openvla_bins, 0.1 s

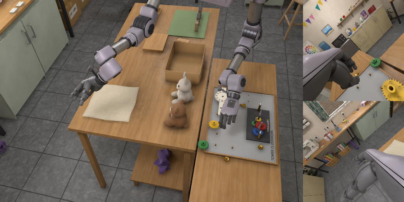R -335 -5 1317, -52 85 -6, -52 -25 82, 96, tips 15 -12 123, 26 105 124, 5 106 125, -16 106 122, -40 102 103. L 362 117 1455, 0 87 50, 45 -45 77, 20, tips 15 -29 124, 22 -65 125, 5 -64 125, -11 -40 66, -27 -38 59. Base. Camera 1305, -6 -67 -74

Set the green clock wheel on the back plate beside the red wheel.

128 128 128 128 128 128 255 128 128 128 128 128 128 128 128 128 128 128 128 128 128 128 116 133 128 123 141 142 54 128 128 128 128 128 128 128 128 128 128 128 128 128 128 128 128 128 128
